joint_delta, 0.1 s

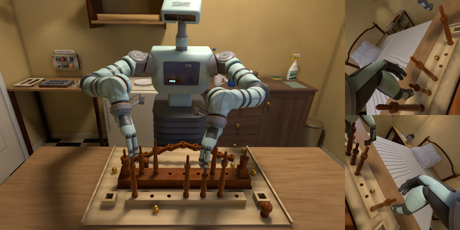R joints 73 50 -47 82 88 -83 47, 638 -183 233, -1 0 -100, 94 34 -1, 34, tips 12 16 105, 20 63 106, 5 63 105. L joints 77 33 -52 75 76 -82 57, 639 56 191, -1 0 -100, -94 35 1, 34, tips 12 -16 105, 20 -63 106, 6 -63 105. Torso joints 248. Base. Camera 1186 -63 611, -91 1 -42, 1 100 1

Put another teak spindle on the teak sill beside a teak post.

R498498499499491505498501t500500500i500500500m500500500 L496499499500489508499501t500500500i500500500m500500500 B500500500
